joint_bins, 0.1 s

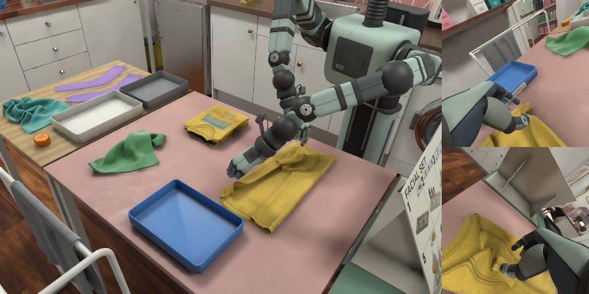R joints 134 -6 26 108 -18 -8 -57, 417 64 888, 0 0 -100, 13 99 0, 19, tips 12 17 105, 13 61 105, 5 37 63, -8 34 55. L joints 105 17 50 65 25 -6 -21, 685 76 887, 0 -38 -93, -100 0 1, 15, tips 12 -20 104, 12 -59 105, 5 -37 62, -8 -34 56. Torso joints 683. Base. Camera 1157 668 1534, -46 -66 -59, -82 57 0

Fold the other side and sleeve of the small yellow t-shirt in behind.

128 129 127 126 125 122 123 41 128 128 128 128 128 128 128 128 128 128 128 128 130 121 125 125 133 127 126 47 128 128 128 128 128 128 128 128 128 128 128 128 128 128 128 128
